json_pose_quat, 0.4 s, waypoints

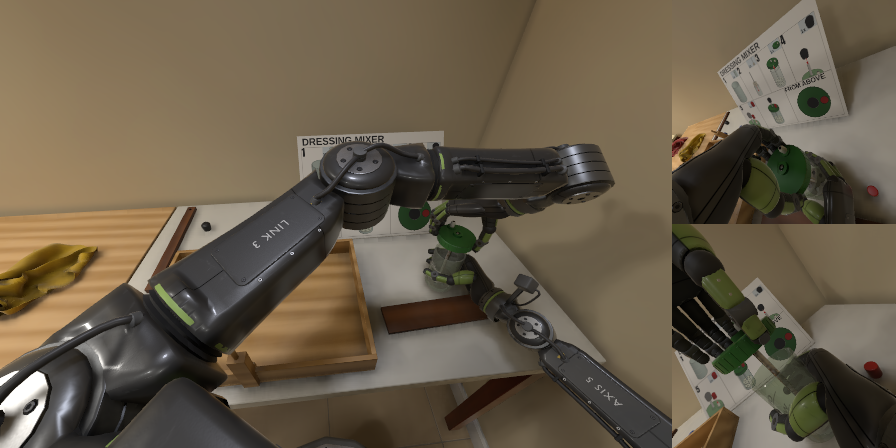R 554 16 57, 0 98 -22, 100 0 2, 37, tips 13 18 123, 20 80 127, 5 61 125, -13 71 121, -28 80 109. L 555 -16 160, -3 0 -100, -39 -92 1, 68, tips 15 -8 125, 20 -91 125, 4 -91 125, -12 -86 122, -28 -87 109. Base. Head 28 41. Camera 97 38 523, 67 36 -65, 47 -88 0
{"right": {"position": [0.554, 0.016, 0.057], "rotation": [0.438, -0.547, -0.556, -0.447], "gripper": 0.037, "thumb": [0.013, 0.018, 0.123], "index": [0.020, 0.080, 0.127], "middle": [0.005, 0.061, 0.125], "ring": [-0.013, 0.071, 0.121], "little": [-0.028, 0.080, 0.109]}, "left": {"position": [0.555, -0.016, 0.160], "rotation": [0.003, 0.979, -0.202, -0.013], "gripper": 0.068, "thumb": [0.015, -0.008, 0.125], "index": [0.020, -0.091, 0.125], "middle": [0.004, -0.091, 0.125], "ring": [-0.012, -0.086, 0.122], "little": [-0.028, -0.087, 0.109]}, "base": [0.000, 0.000, 0.000], "head": [0.489, 0.713]}

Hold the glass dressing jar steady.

{"right": {"position": [0.553, 0.016, 0.054], "rotation": [0.440, -0.550, -0.555, -0.444], "gripper": 0.022, "thumb": [0.014, 0.041, 0.119], "index": [0.020, 0.077, 0.127], "middle": [0.005, 0.044, 0.117], "ring": [-0.012, 0.068, 0.121], "little": [-0.027, 0.075, 0.110]}, "left": {"position": [0.555, -0.018, 0.129], "rotation": [0.003, 0.979, -0.202, -0.012], "gripper": 0.054, "thumb": [0.017, -0.042, 0.118], "index": [0.019, -0.070, 0.125], "middle": [0.005, -0.078, 0.124], "ring": [-0.012, -0.085, 0.122]}, "head": [0.486, 0.712]}
